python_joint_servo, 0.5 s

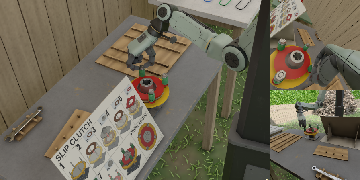R joints -64 20 78 33 -81 -63, 223 553 143, 0 1 -100, -60 80 0, 7, tips 23 37 129, 24 74 130, 8 53 89, -13 48 80. Torso joints 833. Base. Camera -866 82 1149, 66 31 -69, 37 -93 -6
arm.servo_j([-1.109, 0.354, 1.364, 0.574, -1.413, -1.108])
arm.gripper.move(0.007)
arm.move_thumb(0.023, 0.037, 0.129)
arm.move_index(0.024, 0.074, 0.130)
arm.move_middle(0.008, 0.053, 0.089)
arm.move_ring(-0.013, 0.048, 0.080)
torso.move(0.833)
base.move(0.000, 0.000, 0.000)

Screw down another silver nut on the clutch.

arm.servo_j([-1.112, 0.576, 1.009, 0.640, -1.665, -1.672])
arm.gripper.move(0.000)
arm.move_thumb(0.023, 0.048, 0.124)
arm.move_index(0.026, 0.062, 0.125)
arm.move_middle(0.008, 0.053, 0.085)
arm.move_ring(-0.013, 0.048, 0.076)
